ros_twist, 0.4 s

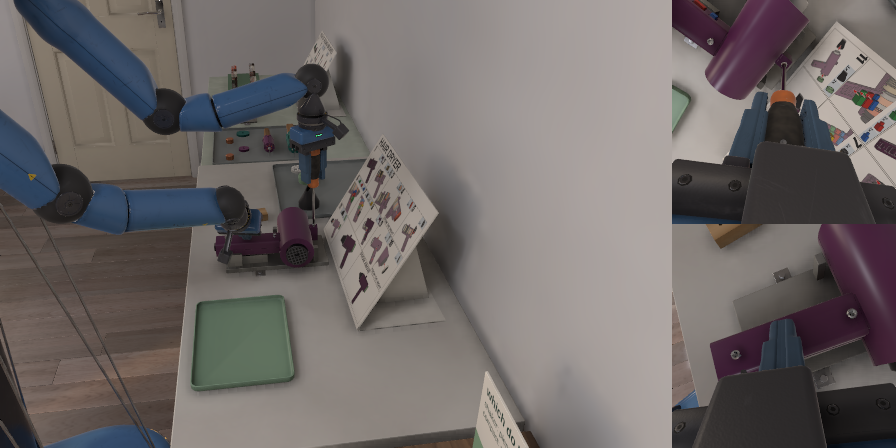R 453 271 88, 1 72 -70, 100 -1 0, 0. L 605 344 207, 0 0 -100, 77 64 0, 30. Base. Camera 711 -944 802, -3 87 -49, 100 4 1

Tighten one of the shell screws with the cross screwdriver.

right_twist: {linear: {x: 0.000, y: 0.000, z: 0.000}, angular: {x: 0.00, y: 0.00, z: 0.00}}
right_gripper: {position: 0.000}
left_twist: {linear: {x: 0.001, y: 0.000, z: 0.000}, angular: {x: 0.02, y: -0.01, z: -2.21}}
left_gripper: {position: 0.000}
cmd_vel: {linear: {x: 0.000, y: 0.000}, angular: {z: 0.000}}
